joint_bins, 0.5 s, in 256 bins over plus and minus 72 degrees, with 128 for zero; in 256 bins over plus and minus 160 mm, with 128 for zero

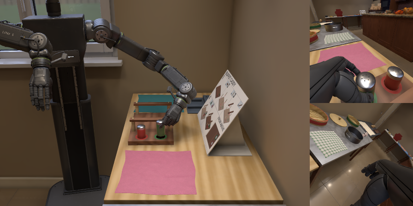R joints 109 15 -110 93 69 -67 86, 571 13 328, 0 0 -100, 100 0 0, 81, tips 13 -10 103, 18 89 104, 3 90 105, -11 90 102, -24 88 86. L joints -17 56 11 74 113 -71 -43, 352 450 87, -20 -57 -79, -95 31 2, 22, tips 14 -15 105, 13 -62 105, 6 -38 52, -9 -36 47, -18 -35 43. Torso joints 827. Base. Camera 1558 217 700, -91 15 -38, 18 98 -2

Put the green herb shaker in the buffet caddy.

128 128 128 128 128 128 128 255 128 128 128 128 128 128 128 128 128 128 128 128 128 128 128 130 127 126 126 127 128 127 21 128 128 128 128 128 128 128 128 128 128 128 128 128 128 128 128 128 128 128
